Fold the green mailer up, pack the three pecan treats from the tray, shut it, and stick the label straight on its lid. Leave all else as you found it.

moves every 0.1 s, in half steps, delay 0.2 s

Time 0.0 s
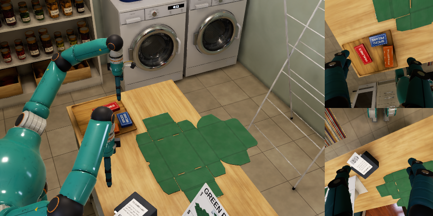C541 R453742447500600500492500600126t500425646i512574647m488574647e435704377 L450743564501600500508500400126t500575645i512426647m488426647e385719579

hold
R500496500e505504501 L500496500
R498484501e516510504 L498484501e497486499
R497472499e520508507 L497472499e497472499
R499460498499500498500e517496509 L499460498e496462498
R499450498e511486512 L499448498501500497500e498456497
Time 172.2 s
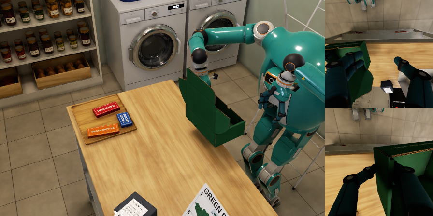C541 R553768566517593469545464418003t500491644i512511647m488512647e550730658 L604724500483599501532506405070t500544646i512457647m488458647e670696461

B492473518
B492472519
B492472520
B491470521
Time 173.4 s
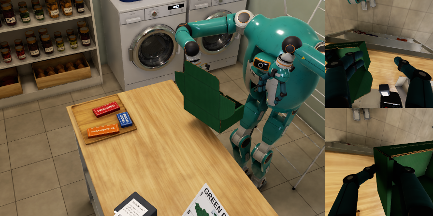C541 R548768585523593473560464428003t500491644i512511647m488511647e528730674 L611724529483599498549506413070t500544646i512457647m488458647e683696503

B489463526
B489461527
B489461527
B489460527
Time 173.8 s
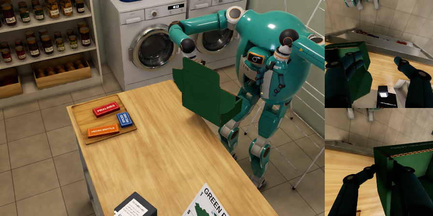C541 R545768592525593474565464433003t500491645i512511647m488511647e518730680 L612724542484599497556506417070t500544646i512457647m488458647e686696522

B489459528
B488459528
B488460528
B488460528
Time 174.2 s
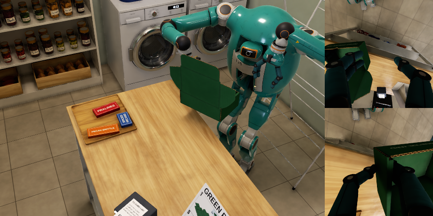C541 R541768600527593477571464439003t500491645i512511647m488511647e507730685 L612724556484599495562506422070t500544646i512457647m488458647e688696542

B488459528
B488459528
B489459528
B489459528
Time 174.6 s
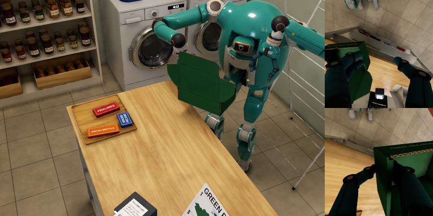C541 R537768608529593479576464445003t500491645i512511646m488511647e495730689 L611724570484599494569506428070t500544646i512457647m488458647e688696562

B489460528
B488460527
B488460527
B489461527
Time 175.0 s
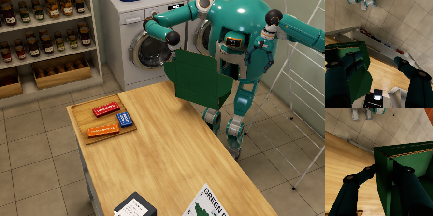C541 R531768615531593482580464452003t500491645i512511646m488511647e483730692 L609723583485599493575506434070t500544646i512457647m488458647e686696582

B489461527
B489461527
B489462527
B489463526
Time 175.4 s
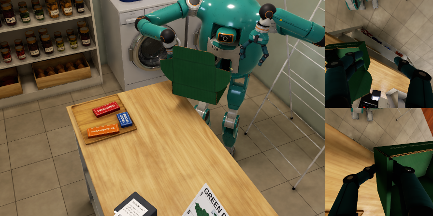C541 R525768621532593484584464459003t500491645i512511646m488511647e471730694 L605723596486599491580506441070t500544646i512457647m488458647e682696602

B489463525
B490464525
B490465524
Rt500519491i500478488m500476487 B490466523
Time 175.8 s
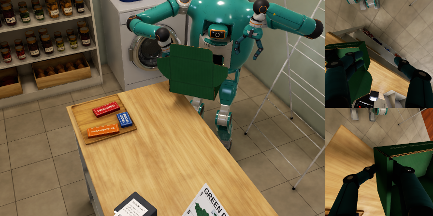C541 R520768627533593487587464466003t500491645i512511646m488511647e459730695 L601724608486599490585506447070t500544646i512457647m488458647e677696620

B490467523
B491468522
B491469521
B491470520
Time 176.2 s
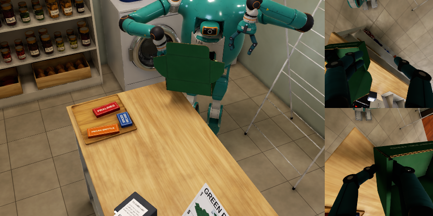C541 R514768631534593489589464472003t500490645i512511646m488511647e449730695 L596723619487599489588506453070t500544646i512457647m488458647e672696636

B491471520
B492473519
B493474518
B493475517
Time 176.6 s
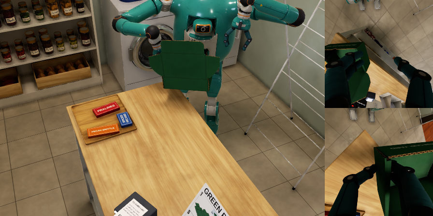C541 R508768635535593492591464478003t500490645i512511646m488511647e439730695 L592723628488599489591506459070t500544646i512457647m488458647e666696650

B493477516
B493478516
B494479515
B494481513
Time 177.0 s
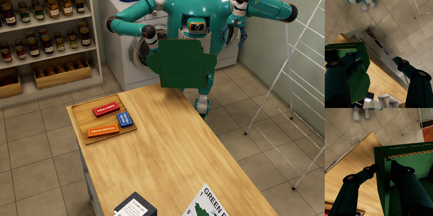C541 R504768638535593493592464483003t500490645i512511646m488511647e432730694 L587724635489599488593506464070t500544646i512457647m488458647e660696661

B494482512
B495484511
B496486510
B496487509
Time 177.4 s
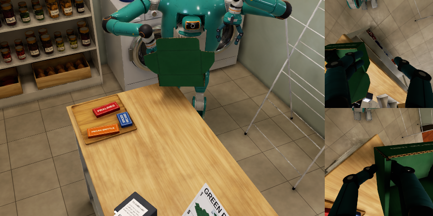C541 R500768640536593495592464487003t500490645i512511646m488511647e426730693 L584724641489599488595506468070t500544646i512457647m488458647e655696670

B497488508
B497490507
B497492506
B498494504
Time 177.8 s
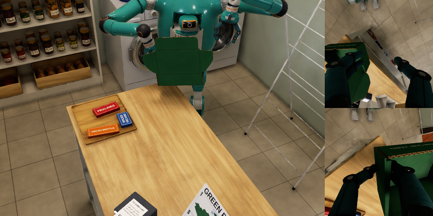C541 R498768641536593496593464489003t500490645i512511646m488511647e422730692 L581724645490599487595506471070t500544646i512457647m488458647e652696675

B499495503
hold
R500500500 B499499501
B500499501
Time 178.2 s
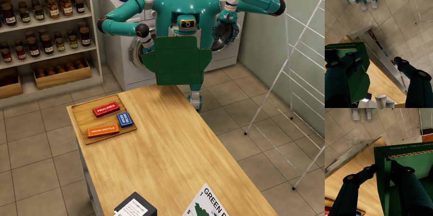C541 R496768642536593496593464491003t500490645i512511646m488511647e420730692 L580723647490599487596506472070t500544646i512457647m488458647e650696678

B500498501
B500497501
B500496502
B500495503
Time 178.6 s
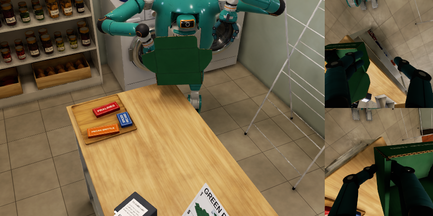C541 R496768642536593496593464491003t500490645i512511646m488511647e419730692 L580723647490599487596506472070t500544646i512457647m488458647e649696679

B500493503
B500492504
B500491505
B500489505
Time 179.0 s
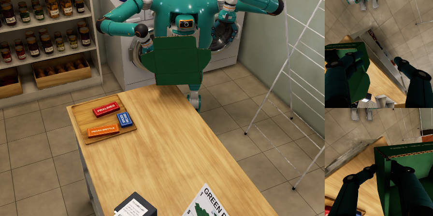C541 R495768642536593497593464492003t500490645i512511646m488511647e417730691 L578724647490599487596506473070t500544646i512457647m488458647e648696680

B501488506
B501487507
B500486507
B500485507
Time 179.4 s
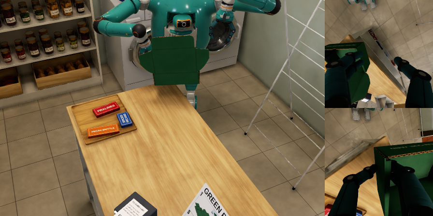C541 R492768642536593497593464493003t500490645i512511646m488511647e414730689 L575723648490599487597506475070t500544646i512457647m488458647e644696682

B501484508
B501482509
B501481510
B500480510
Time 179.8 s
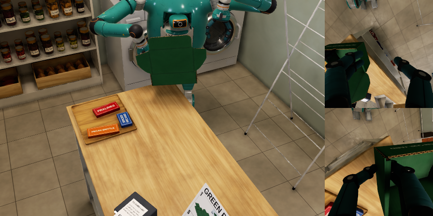C541 R488768641536593498593464495003t500490645i512511646m488511647e409730687 L571723650490599487597506477070t500544646i512457647m488458647e639696685

B500479511
B501478511
B501477512
B501476512
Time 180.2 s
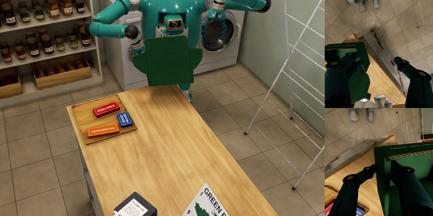C541 R482768640536593499593464498003t500490645i512511646m488511647e402730684 L565724651491599486598506480070t500544646i512457647m488458647e632696689

B501475513
B501473514
B501472514
B501472514
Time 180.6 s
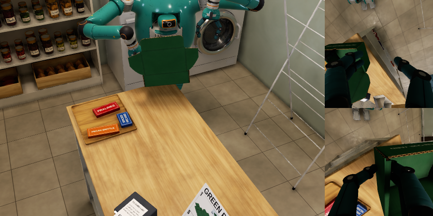C541 R476768639536593501593464502003t500490645i512511646m488511647e394730679 L558724653491599486598506484070t500544646i512457647m488458647e624696693

B501471515
B501470515
B501469515
B501469516
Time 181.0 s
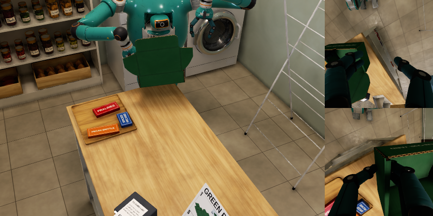C541 R468768637536593502593464506003t500490645i512511646m488511647e385730673 L550724655492599486599506488070t500544646i512457647m488458647e614696697

B501468517
B501467517
B501466517
Rm500476486 B502465517
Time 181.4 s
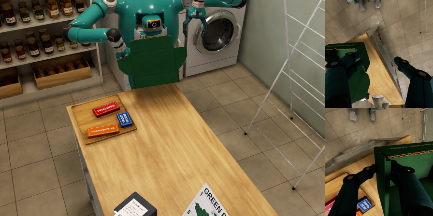C541 R459768634536593504593464511003t500490645i512511646m488511647e372730665 L540724656493599485600506494070t500544646i512457647m488458647e600696703

B502464518
B501464519
B501463519
B502463519
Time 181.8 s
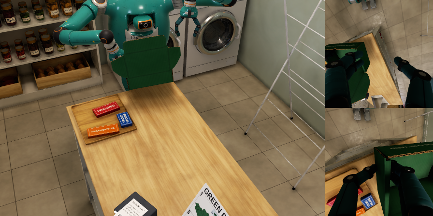C541 R451768631535593506592464515003t500490645i512511646m488511646e364730659 L530723657493599485600506498070t500544646i512457647m488458647e590696706

B502463519
B501462519
B501461519
B502461519
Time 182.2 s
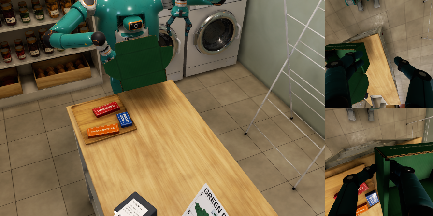C541 R442768627535593508591464521003t500490645i512510646m488510646e353730650 L519723658494599484600506504070t500544646i512457647m488458647e576696710

B502461520
B502460521
B502459521
B501460520
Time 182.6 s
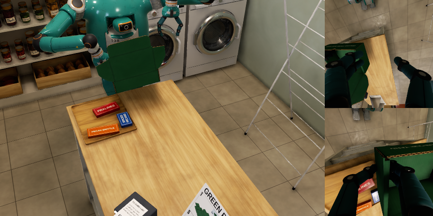C541 R432768622535593510590464526003t500490645i512510646m488510646e343730640 L508723658495599484599506510070t500544646i512457647m488458647e561696713

B501460520
B502460520
B502459521
B502459521
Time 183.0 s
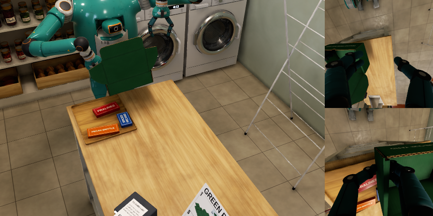C541 R422768617534593512588464532003t500490645i512510646m488510646e332730628 L496723657496599484598506516070t500544646i512457647m488458647e545696716

B502459521
B502458521
B501459521
B501460520
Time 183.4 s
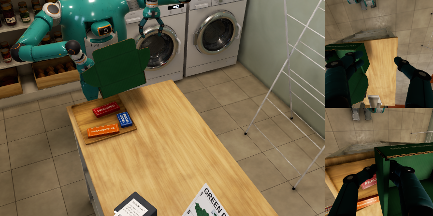C541 R413768610533593514585464537003t500490645i512510646m488510646e322730616 L484723655497599484597506523070t500544646i512457647m488458647e529696717

B502459521
B502459521
B502459521
B502459520
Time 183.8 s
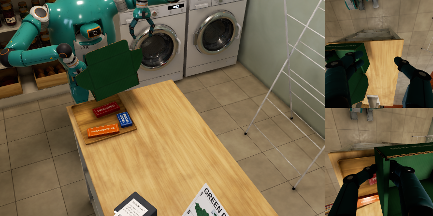C541 R404768604532593516583464543003t500490645i512510646m488510646e313730603 L472723653498599483596506529070t500544646i512457647m488458647e513696718

B501460520
B501461520
B502461520
B502461520
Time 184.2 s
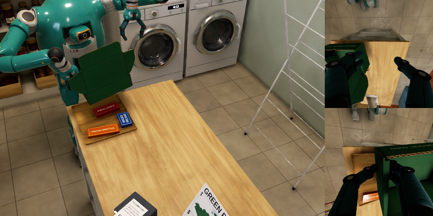C541 R396768596531593519580464548003t500490645i512510646m488510646e305730590 L460723649499599483594506535070t500544646i512457647m488458647e498696717

B502461520
B501462519
B501462519
B501463519
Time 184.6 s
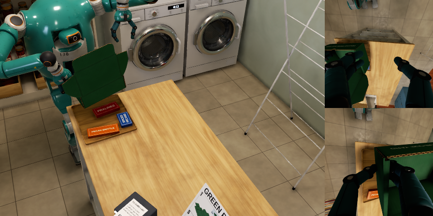C541 R388768589530593520577464553003t500490645i512510646m488510646e298730577 L449724646500599483591506540070t500544646i512457647m488458647e482696715

B502464519
B502464518
B501464518
B501465518
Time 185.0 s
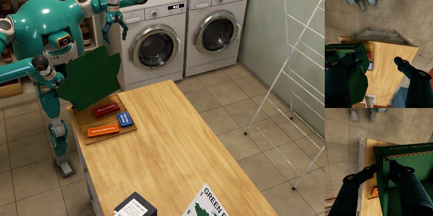C541 R381768581528593522574464557003t500490645i512510646m488510646e292730565 L439723642501599483589506546070t500544646i512457647m488458647e468696713

B501466517
B501467517
B502468516
B502468516
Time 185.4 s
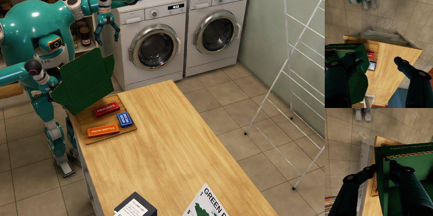C541 R375768573527593524570464562003t500490645i512510646m488510646e286730549 L428723637502599484586506551070t500544646i512457647m488458647e451696709

B501469516
B501470516
B501471514
B501471514
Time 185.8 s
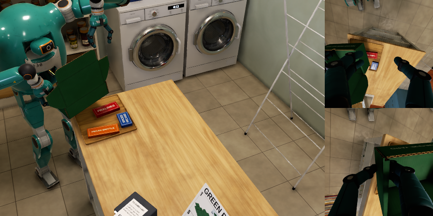C541 R370768566526593525567464565003t500490645i512510646m488510646e283730541 L421724633503599484583506555070t500544646i512457647m488458647e443696707

B501472514
B501474514
B501475513
B501476512
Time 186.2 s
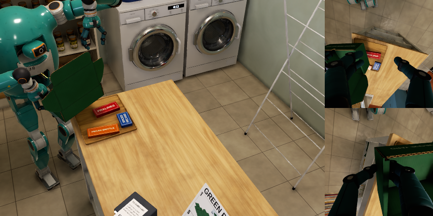C541 R366768560525593526565464567003t500490645i512510646m488510646e280730530 L414724628504599484581506558070t500544646i512457647m488458647e432696703

B500477511
B500478511
B501478511
B501480510
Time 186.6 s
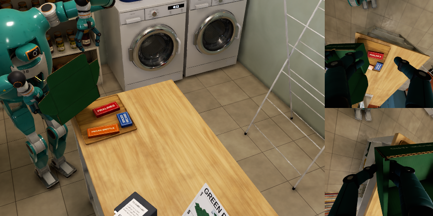C541 R363768554524593527562464570003t500490645i512510646m488510646e277730521 L408724624504599484579506561070t500544646i512457647m488458647e423696700

Rt500521489i500480490 B501482510
B501483509
B500483508
B500484508
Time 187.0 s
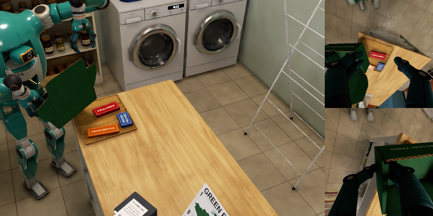C541 R360768549523593528560464572004t500489646i512510646m488509646e276730514 L403724621505599484577506564070t500544646i512457647m488458647e416696697

B500486507
B500488506
B501489506
B501489506
